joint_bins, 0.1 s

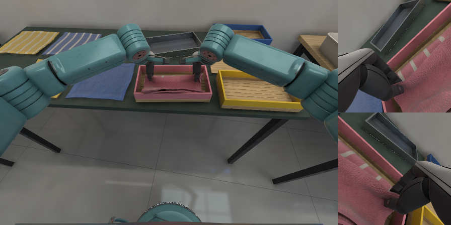R joints 86 25 -76 87 43 -77 62, 644 -108 74, -1 0 -100, 100 -1 -1, 1, tips 15 32 124, 18 49 125, 4 48 126. L joints 87 21 -77 84 42 -77 62, 645 76 74, -1 0 -100, -100 1 1, 2, tips 13 -35 124, 18 -51 126, 4 -54 124. Torso joints 207. Base. Head 0 55. Camera 184 0 469, 57 0 -82, 0 -100 0

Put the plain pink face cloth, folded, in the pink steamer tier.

128 125 129 120 130 131 124 0 128 128 128 128 128 128 128 128 128 128 125 128 119 130 131 124 0 128 128 128 128 128 128 128 128 128 128 128 128 128 128 128
